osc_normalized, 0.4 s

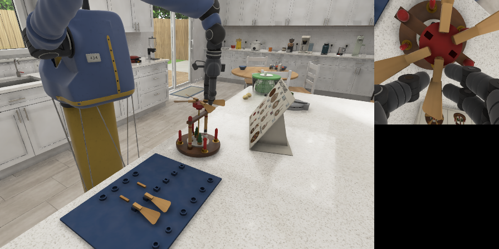R 739 174 246, -7 4 -100, -67 74 8, 18, tips 0 -21 177, 15 20 178, -15 20 179. Base. Camera 1274 -556 530, -62 67 -42, 73 68 0

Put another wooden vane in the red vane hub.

[0.006, -0.021, 0.146, 0.000, 0.000, 0.000, 0.76, 0.000, 0.000, 0.000, 0.000, 0.000, 0.000, 0.000, 0.000, 0.000, 0.000, 0.000, 0.000]
